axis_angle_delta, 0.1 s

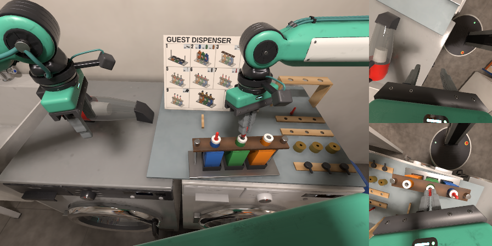R 382 -233 208, -20 -4 -98, -21 98 0, 7. L 443 159 251, 0 0 -100, -100 -3 0, 54. Base. Camera 131 -16 568, 64 -13 -76, -20 -98 0

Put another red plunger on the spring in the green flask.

right position: 0.0 0.0 -0.2; gripper: 0.0
left position: 0.0 0.0 0.0
base: 0.0 0.0 0.0
